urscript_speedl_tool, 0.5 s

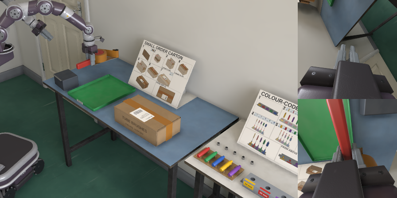R -357 1084 2113, 0 100 -1, -73 0 69, 26. L -669 1053 2411, 73 67 -15, -66 74 13, 12. Base. Camera 2014, 0 54 84, 100 0 0

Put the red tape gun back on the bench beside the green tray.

speedl(in_tool([-0.001, 0.000, 0.000, 0.00, 0.00, 0.00]), a=5) # right
rq_move(255) # right
speedl(in_tool([-0.001, 0.000, 0.000, 0.00, 0.00, 0.00]), a=5) # left
rq_move(222) # left
set_base([0.070, -0.021, 0.427])
